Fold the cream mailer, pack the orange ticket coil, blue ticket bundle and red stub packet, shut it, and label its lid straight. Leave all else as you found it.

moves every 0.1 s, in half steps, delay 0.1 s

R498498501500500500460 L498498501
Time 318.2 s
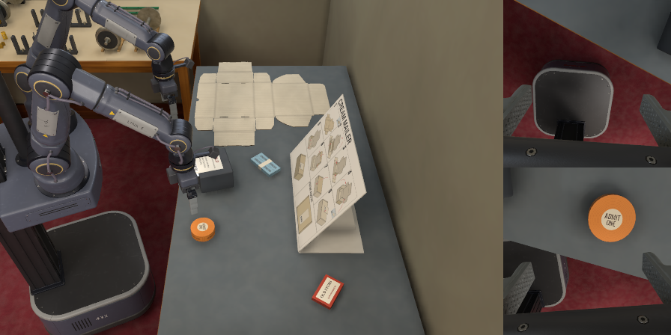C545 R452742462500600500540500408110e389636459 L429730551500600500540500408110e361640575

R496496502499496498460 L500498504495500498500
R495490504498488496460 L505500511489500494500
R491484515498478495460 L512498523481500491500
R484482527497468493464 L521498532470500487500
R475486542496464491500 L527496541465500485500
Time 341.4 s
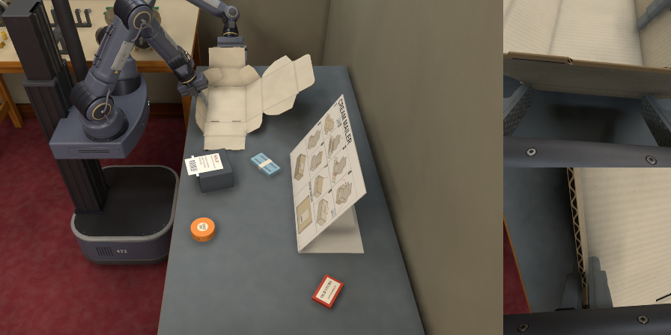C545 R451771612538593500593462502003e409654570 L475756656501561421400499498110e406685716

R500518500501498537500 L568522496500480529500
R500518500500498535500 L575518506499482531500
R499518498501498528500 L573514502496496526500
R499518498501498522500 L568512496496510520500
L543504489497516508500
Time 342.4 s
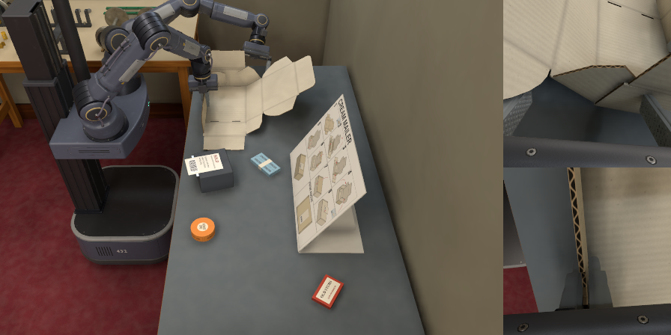C545 R452771612504600500600496502003e422662558 L498761653486558420403475499110e431705700

L499498498499500498500
L497486497499500492500
L489470496499500483500
L476450495498500475500
L460440494495500469500
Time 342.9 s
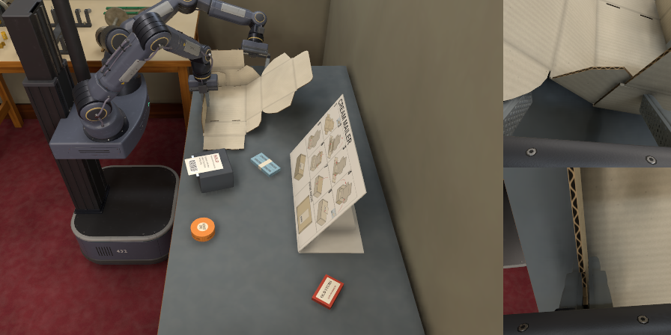C545 R452771612504600500600496501003e422662558 L497759652489558419402480499110e429702702

L441444496494496472500
L430454494493492479500
L429470488494490487500
L438486479495488494500
L463502471493480499500
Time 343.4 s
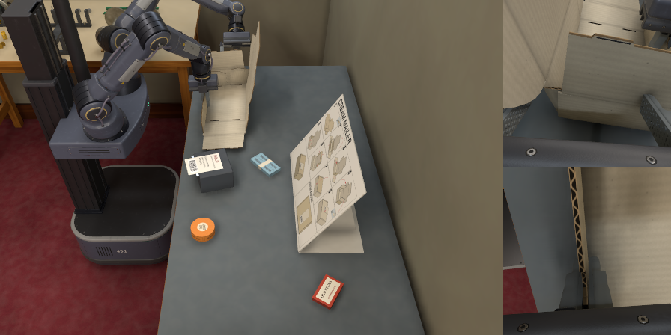C545 R452771612505600500600495501003e422662558 L481747651505555417400500494110e409685714

L485510467489472500500
L497518473493466503500
L495520480497464508500
L494522487502464514500
L492522497505466520493
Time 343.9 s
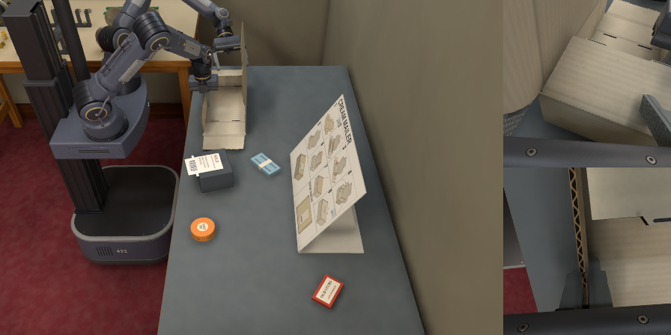C545 R452771612504600500600496501003e422663558 L478749647524551418404498471110e400680717

L491520504504466524500
L489518505502468525485
L489516505501470526500
L491514504501470526492
L491512504501470528500
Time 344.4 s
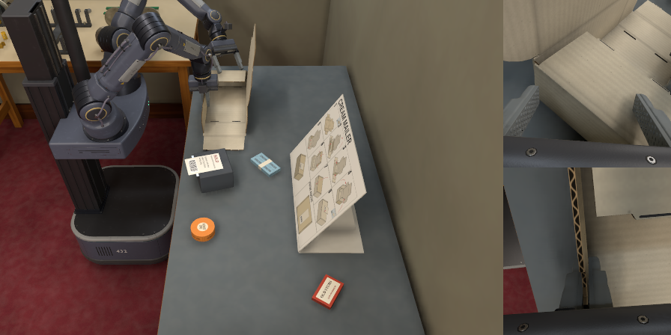C545 R452771612504600500600496501003e422663558 L476753647536559428420479443088e397673713

L490510502501472528491
L492510501500472529500
L492510501500472530490
L492508501502474530500
L494506501502474530491
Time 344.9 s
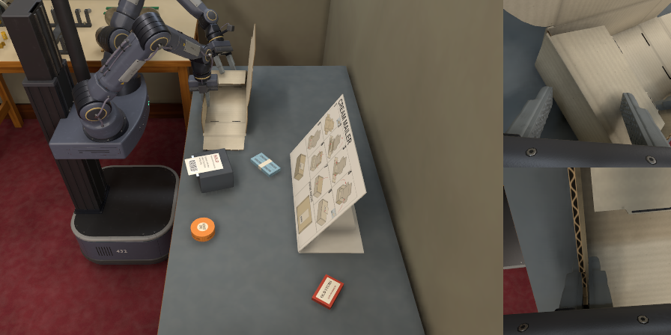C545 R452771612504600500600496501003e422663558 L473755647536568437444461426068e396665706

L494504496502474530500
L497504497504472529490
L497502497504472529500
L498502501504470529491
L500500500505470526500
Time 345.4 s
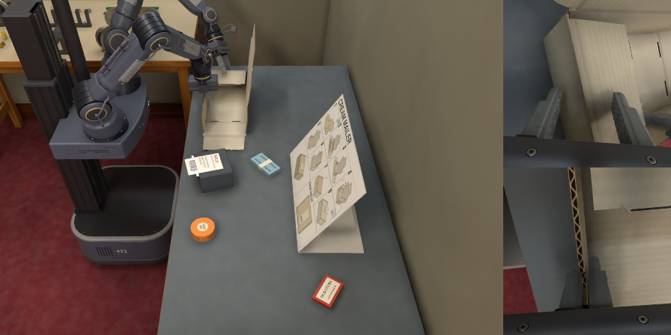C545 R452771612504600500600496501003e422663558 L472755647532577445471453417050e397658696

L503500501505470526495
L502500499505476522500
L503502501507482515497
L504506500517488503500
L506512499526490495500
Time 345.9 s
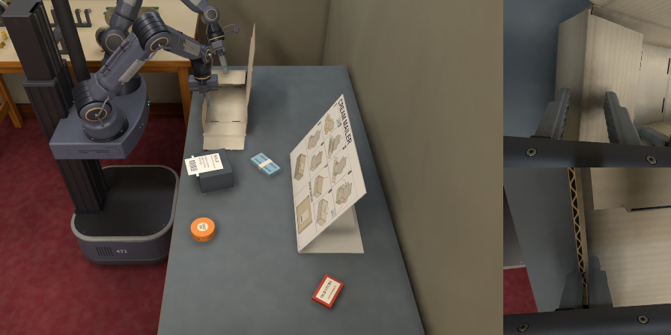C545 R452771612504600500600496501003e422663558 L472755646528585455501453411034e398654687

L507516497532494488500
L510518498534496487500
L509522500534496487500
L511526500534494487497
L513534501534496487500
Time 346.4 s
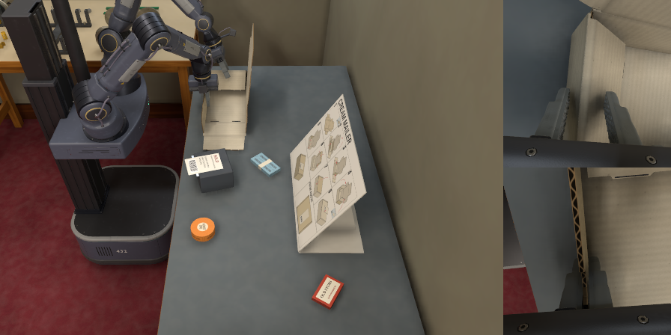C545 R452771612504600500600496501003e422663558 L473758646538590480502478403034e398649674

L518538501534498487500
L517540503527498488500
L514534507520498491476
L507520516518500496500
L506514524515500500500
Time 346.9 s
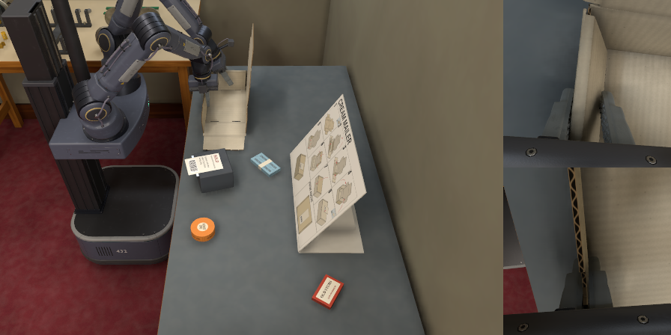C545 R452771612505600500600495501003e422663558 L476766646547588500502499400026e404650650

L505514526513498501500
hold
hold
hold
L505524515
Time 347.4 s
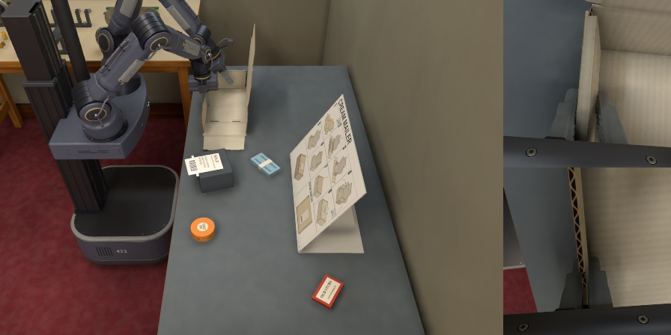C545 R452771612505600500600495501003e422663558 L476765647548587501501500400015e404650649

L504532509
L502534510
L502534510508496503497
L500530509
hold
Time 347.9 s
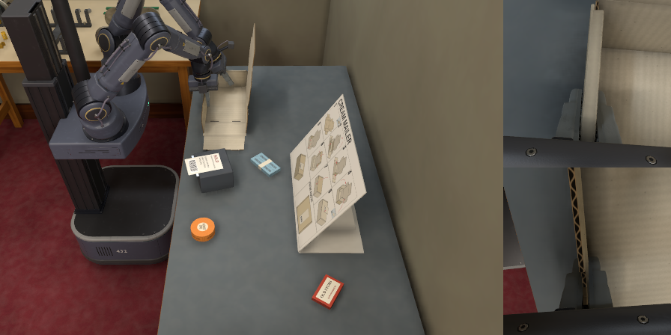C545 R452771612505600500600495501003e422663558 L477768648548588502500502400010e406651647

hold
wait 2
R496508495499498503540 L501514508
R495500494499498503540 L500506509
R494498492499498503540 L500504509
R498494495501498502536
